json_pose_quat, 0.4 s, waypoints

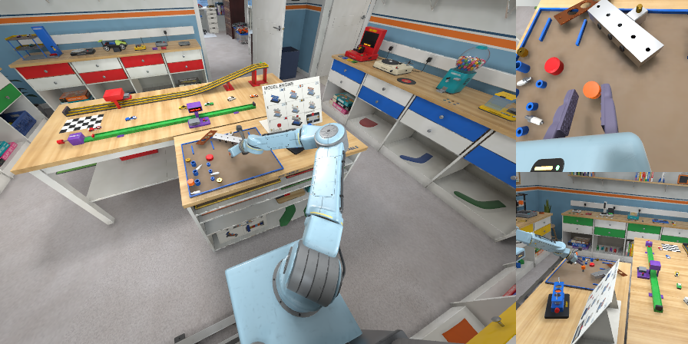R 737 10 83, 75 32 -58, 40 -92 0, 36. Base. Camera 13 157 699, 62 -24 -75, -35 -93 0
{"arm": {"position": [0.737, 0.010, 0.083], "rotation": [0.092, -0.870, -0.183, -0.449], "gripper": 0.036}, "base": [0.000, 0.000, 0.000]}

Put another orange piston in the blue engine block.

{"arm": {"position": [0.740, 0.015, 0.081], "rotation": [0.093, -0.869, -0.184, -0.449]}}
